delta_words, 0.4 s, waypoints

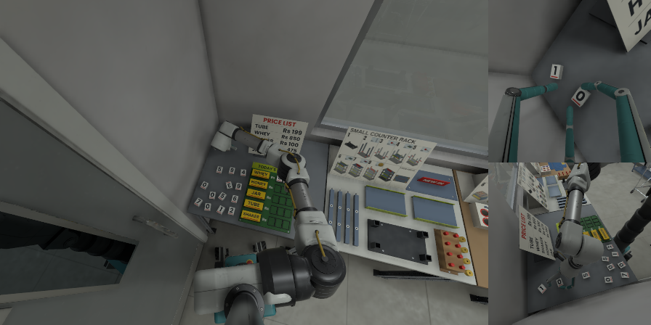R -107 1103 698, 1 85 53, -2 53 -85, 56, tips 0 -35 200, 30 17 200, -30 17 200. Base. Camera 1154, 0 89 45, 100 0 0

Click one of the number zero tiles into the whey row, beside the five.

R left 2 down 9 away 2 tipaway 1 cw 1t500500500i500500500m500500500 B500500500
